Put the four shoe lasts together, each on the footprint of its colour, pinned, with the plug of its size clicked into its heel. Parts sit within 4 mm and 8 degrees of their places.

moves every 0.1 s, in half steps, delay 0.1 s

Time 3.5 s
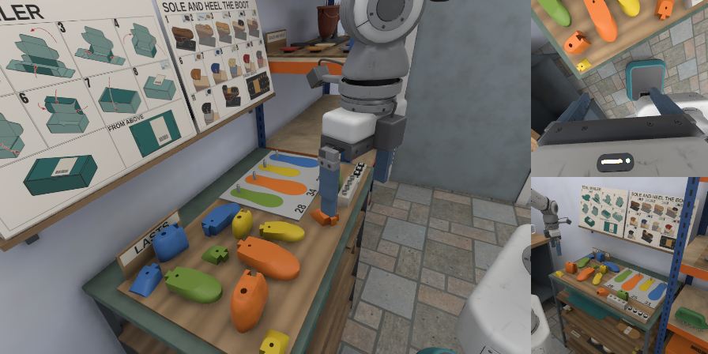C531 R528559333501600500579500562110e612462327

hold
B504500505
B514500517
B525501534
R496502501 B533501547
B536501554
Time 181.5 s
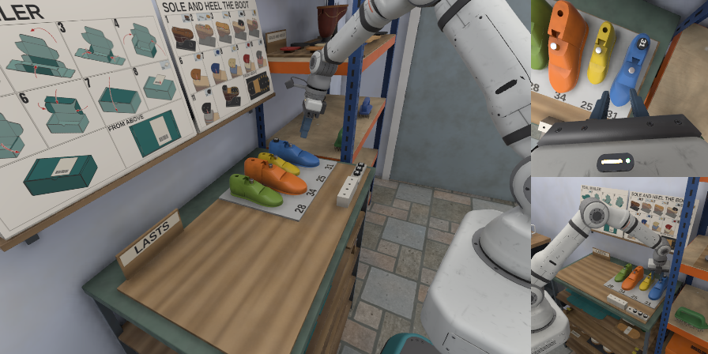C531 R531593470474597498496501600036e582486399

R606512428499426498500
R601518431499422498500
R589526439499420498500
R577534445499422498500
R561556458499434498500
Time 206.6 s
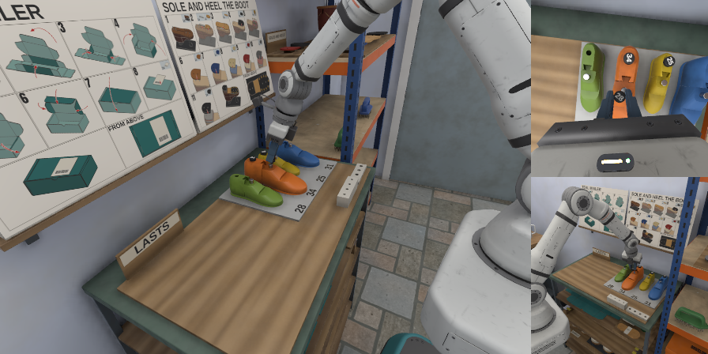C531 R493597439468594510531500595021e564483383

R395510470501524502500
R426518480501518502500
R459522489498510501500
R486514497498504501500
hold
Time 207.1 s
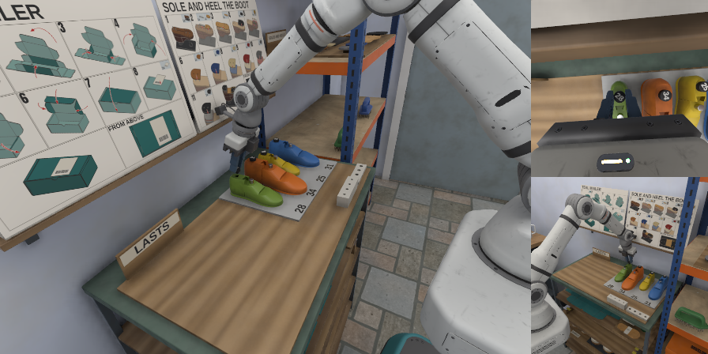C531 R469600433471594516548500588021e550492380

R502500499
hold
hold
R500502500
R500506500
R500510500
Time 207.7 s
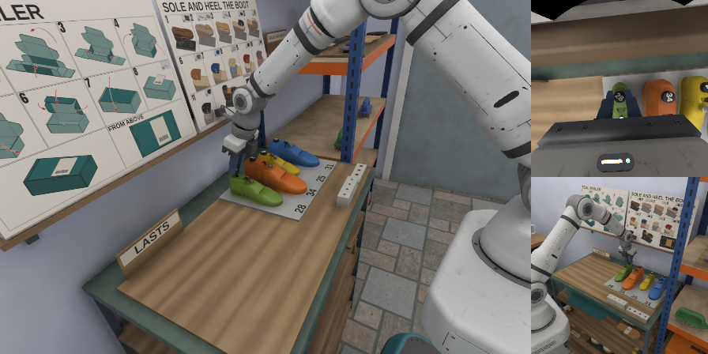C531 R469601433470594515548501588021e549492381

R502510499
R502510499500500500510
R500506500
hold
R500500500
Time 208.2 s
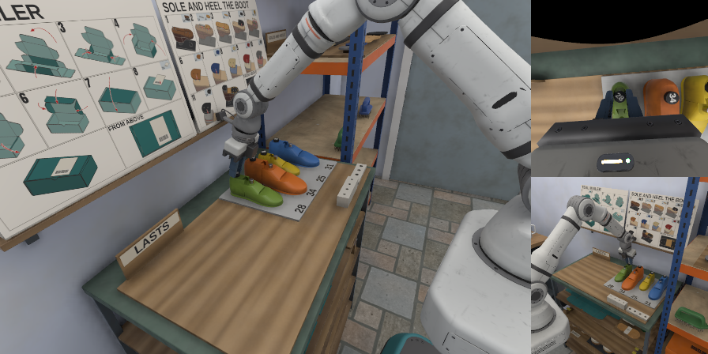C531 R469604433471594515548501588028e549493381

hold
hold
R500490500
R500482500
R497486502
R493496505
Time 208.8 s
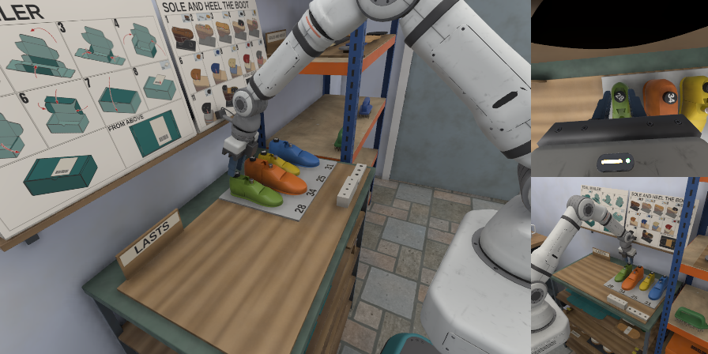C531 R469602433471594515548501588031e549493381

hold
hold
R502498499500500500470
hold
R500500500
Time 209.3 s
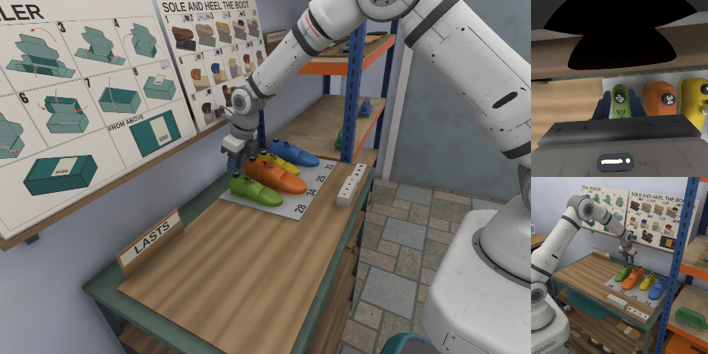C531 R468601433471594515548501588031e549493381

hold
hold
hold
hold
hold
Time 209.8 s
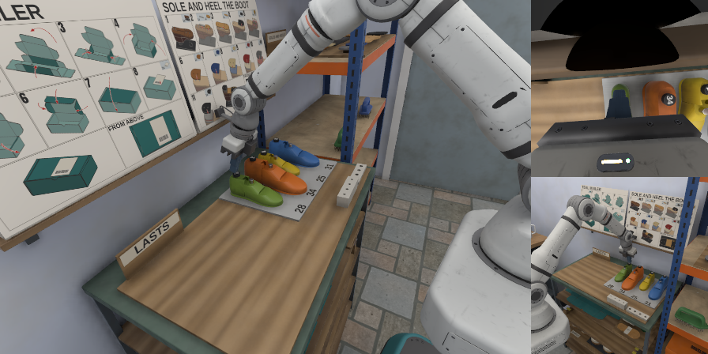C531 R468601433471594515548501588000e549493381

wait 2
R500500500
R500508500
R500516500
R500520500
R502526499
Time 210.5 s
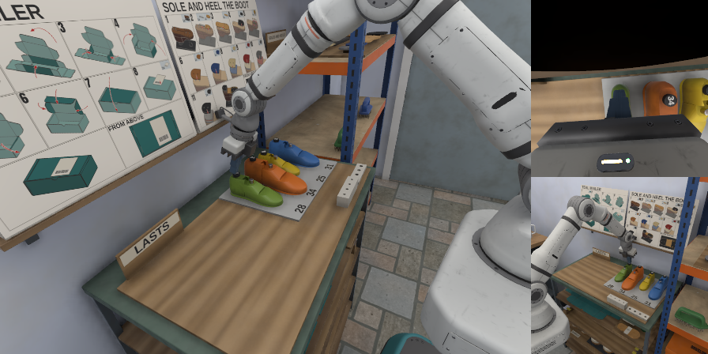C531 R468602433470594516548501588000e548494381

R502534499
R500540500
R500542500
hold
hold
R500528500
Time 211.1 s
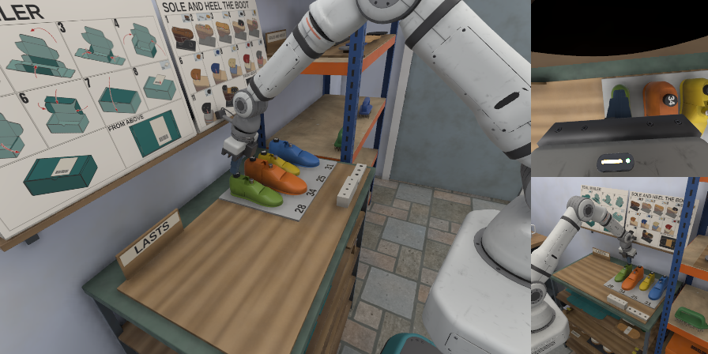C531 R468603433469594516548501588000e548494382

R500510500
R502478499
R507442500500500500540
R529418500501500502540
R557424498501500502540
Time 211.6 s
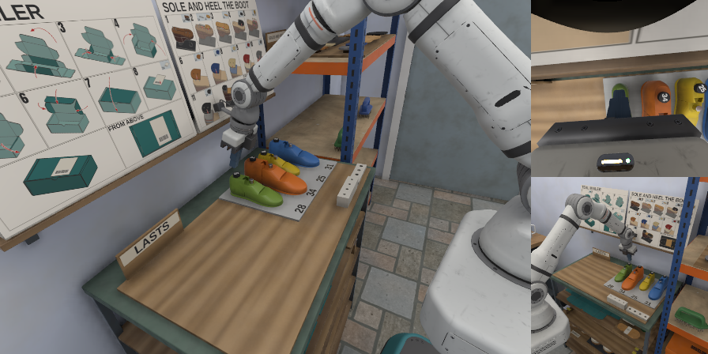C531 R469595433470594516548501588000e551491380

R581446498502500503540
R601460499502500503540
R610472498502500503540
R610482498502500503540
R603490498502500503540
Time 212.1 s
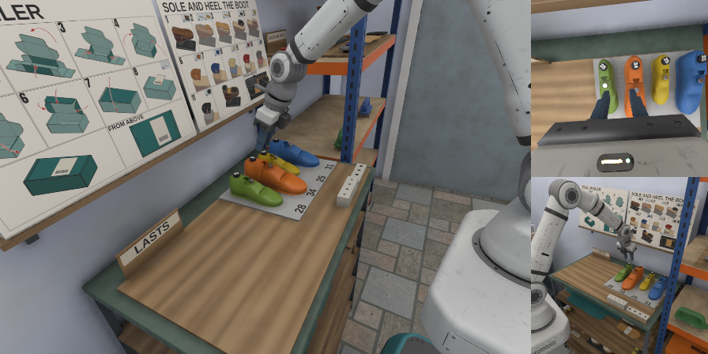C531 R494583433467593518548501588039e569476373

R591494499502500503540
R564502498501500502540
R538508499500500500540
R514508500500500500540
R504504499
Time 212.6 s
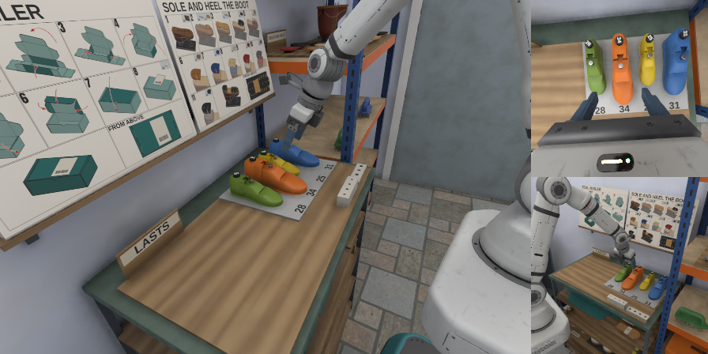C531 R512582432464592519548501588084e582469369

hold
R500500500
hold
hold
hold
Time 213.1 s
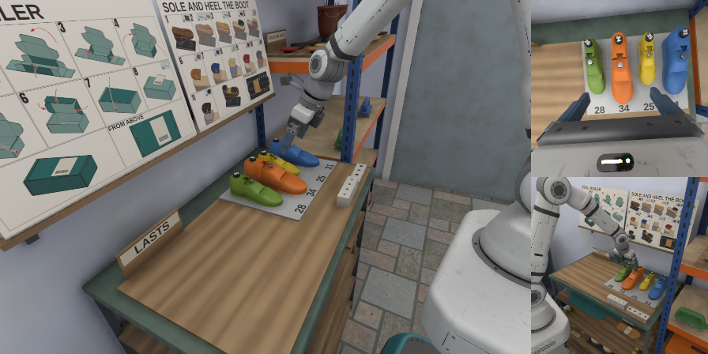C531 R512583432464592519548501588110e582469369

hold
hold
hold
hold
hold
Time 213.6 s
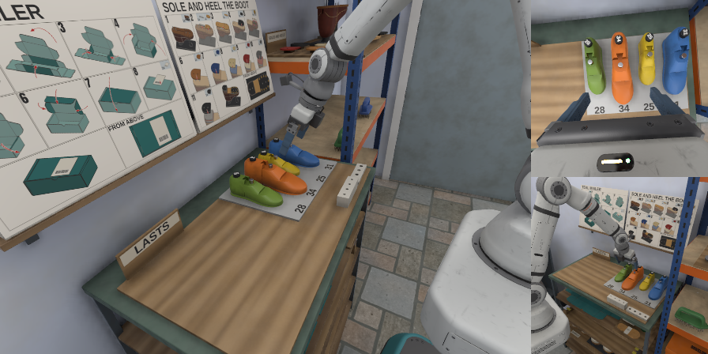C531 R512583432464592519548501588110e582469369

done
